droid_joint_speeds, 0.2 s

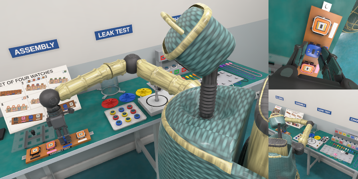R joints 101 14 87 95 101 89 20, 688 157 820, -1 0 -100, -87 50 0, 45. Torso joints 415. Base. Camera -85 485 1459, 56 -67 -49, -80 -59 -11

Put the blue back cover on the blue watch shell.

[0.00, 0.00, 0.00, 0.00, 0.00, 0.00, 0.00, 0.46, 0.000, 0.000, 0.000, 0.00]
